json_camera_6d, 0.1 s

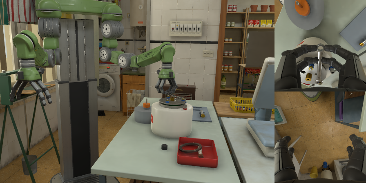R -457 42 1069, -1 98 21, 94 8 -33, 126, tips 19 -85 140, 18 85 140, -18 85 140, -18 -85 140. L 169 16 1442, 1 98 18, 88 -9 47, 13, tips 20 15 130, 18 -14 130, -18 -12 130, -18 11 130. Base. Camera 503, 1 -98 -21
{"right": {"position": [-0.457, 0.042, 1.069], "rotation": [0.337, -0.198, 0.920, 0.941, 0.080, -0.328], "gripper": 0.126, "thumb": [0.019, -0.085, 0.140], "index": [0.018, 0.085, 0.140], "middle": [-0.018, 0.085, 0.140], "ring": [-0.018, -0.085, 0.140]}, "left": {"position": [0.169, 0.016, 1.442], "rotation": [-0.480, -0.154, 0.864, 0.877, -0.090, 0.471], "gripper": 0.013, "thumb": [0.020, 0.015, 0.130], "index": [0.018, -0.014, 0.130], "middle": [-0.018, -0.012, 0.130], "ring": [-0.018, 0.011, 0.130]}, "base": [0.000, 0.000, 0.000]}

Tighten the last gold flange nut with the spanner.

{"right": {"position": [-0.457, 0.043, 1.069], "rotation": [0.337, -0.199, 0.920, 0.941, 0.080, -0.328], "gripper": 0.126, "thumb": [0.019, -0.085, 0.140], "index": [0.018, 0.085, 0.140], "middle": [-0.018, 0.085, 0.140], "ring": [-0.018, -0.085, 0.140]}, "left": {"position": [0.189, 0.014, 1.450], "rotation": [-0.353, -0.161, 0.922, 0.936, -0.069, 0.346], "gripper": 0.000, "thumb": [0.018, 0.004, 0.123], "index": [0.017, 0.006, 0.118], "middle": [-0.019, 0.006, 0.117], "ring": [-0.019, -0.008, 0.117]}, "base": [0.000, 0.000, 0.001]}
